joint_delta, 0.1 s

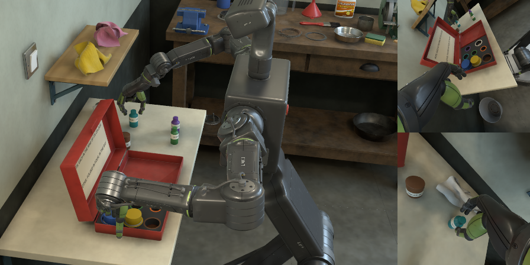R joints 69 73 -84 108 -120 46 -147, 489 -323 905, 0 0 -100, 97 23 0, 42, tips 15 18 124, 24 75 125, 6 76 125, -10 40 66, -21 40 59. L joints 55 102 -61 111 129 -66 -69, 321 400 1004, 1 1 -100, -35 94 0, 63, tips 15 -8 125, 24 -85 126, 7 -86 126, -10 -40 66, -22 -39 60. Torso joints 440. Base. Camera -25 1432 1965, 12 -84 -53, -98 -17 5

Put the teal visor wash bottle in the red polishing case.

R500500500500500500500491t500505500i500495500m500496500r500501500l500500499 L500500500500500500500501t500500500m500500500r500500500l500500500 B500500500
